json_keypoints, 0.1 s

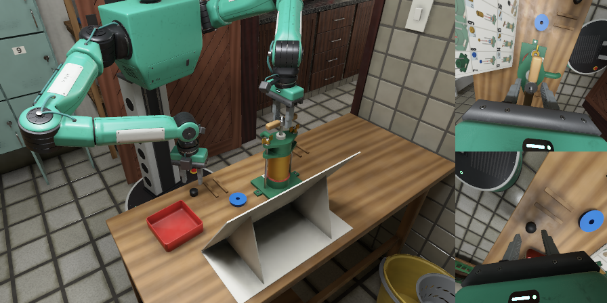R 491 -234 67, 0 0 -100, 84 54 0, 44. L 673 1 261, 1 0 -100, -98 20 -1, 42. Base. Camera 1154 -720 768, -57 57 -59, 72 69 -3
{"right": {"points": [491.8, -234.5, 187.3, 464.5, -251.1, 67.4, 518.5, -216.9, 67.3]}, "left": {"points": [671.1, 1.1, 380.8, 642.0, 7.3, 260.5, 703.1, -5.0, 261.2]}, "base": [0.0, 0.0, 0.000]}

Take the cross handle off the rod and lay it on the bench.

{"right": {"points": [492.0, -234.4, 187.0, 464.5, -251.1, 67.0, 518.4, -216.7, 66.9]}, "left": {"points": [671.0, 1.5, 380.9, 655.2, 5.1, 260.7, 689.7, -1.9, 261.1]}, "base": [-0.1, -0.2, 0.000]}
